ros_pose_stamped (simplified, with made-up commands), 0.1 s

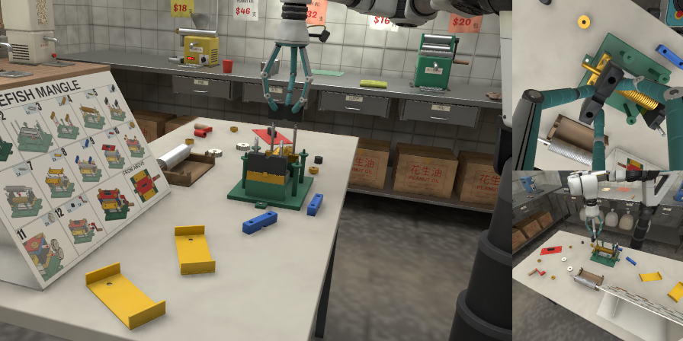R 277 -498 193, 0 1 -100, 50 87 1, 31, tips 0 -9 200, 23 16 200, -23 16 200. Base. Camera 628 553 413, -25 -91 -34, -97 24 6
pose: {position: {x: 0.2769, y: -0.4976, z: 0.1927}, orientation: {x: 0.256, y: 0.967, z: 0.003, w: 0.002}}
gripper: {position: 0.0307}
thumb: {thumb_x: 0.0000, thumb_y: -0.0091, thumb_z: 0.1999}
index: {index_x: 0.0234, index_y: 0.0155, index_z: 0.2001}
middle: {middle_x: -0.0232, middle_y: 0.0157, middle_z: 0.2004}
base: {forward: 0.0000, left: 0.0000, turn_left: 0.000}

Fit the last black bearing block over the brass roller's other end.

pose: {position: {x: 0.2766, y: -0.4982, z: 0.1844}, orientation: {x: 0.256, y: 0.967, z: 0.010, w: 0.008}}
gripper: {position: 0.0158}
thumb: {thumb_x: 0.0000, thumb_y: 0.0164, thumb_z: 0.1891}
index: {index_x: 0.0205, index_y: -0.0039, index_z: 0.1969}
middle: {middle_x: -0.0205, middle_y: -0.0038, middle_z: 0.1974}
base: {forward: 0.0001, left: 0.0000, turn_left: 0.000}
